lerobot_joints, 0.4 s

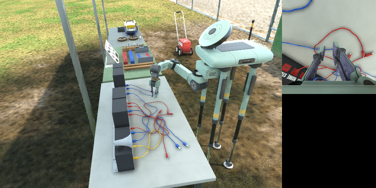R joints 74 97 -67 125 108 -96 3, 609 -41 905, 10 11 -99, -78 63 -1, 23. Torso joints 572. Base. Camera 831 1345 1808, -7 -85 -53, -99 12 -7
{"j1.pos": 73.8, "j2.pos": 96.9, "j3.pos": -67.2, "j4.pos": 124.7, "j5.pos": 108.1, "j6.pos": -95.5, "j7.pos": 3.2, "grip.pos": 19, "t1.pos": 572.0, "forward.pos": 0.0, "left.pos": 0.0, "turn_left.pos": 0.0}

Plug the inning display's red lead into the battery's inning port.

{"j1.pos": 64.5, "j2.pos": 98.4, "j3.pos": -65.3, "j4.pos": 134.5, "j5.pos": 112.2, "j6.pos": -92.8, "j7.pos": 9.1, "grip.pos": 19, "t1.pos": 571.2, "forward.pos": 0.2, "left.pos": 0.0, "turn_left.pos": 0.0}
